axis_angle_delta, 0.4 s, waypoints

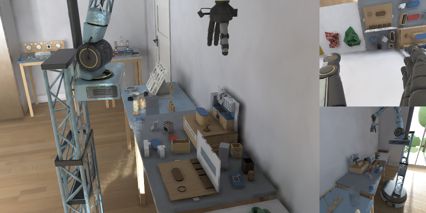R 629 -116 740, 0 0 -100, 0 100 0, 152, tips 0 -92 176, 30 90 178, 0 90 178, -30 90 178. Base. Camera 325 -1458 1046, 2 92 -40, 100 -4 -3

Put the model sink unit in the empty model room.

position: -0.1 -0.2 0.0; rotation: 0.55 -0.82 -0.18 0.1; thumb: 0.0 0.0 0.0; index: 0.0 0.0 0.0; middle: 0.0 0.0 0.0; ring: 0.0 0.0 0.0
base: 0.0 0.0 1.0
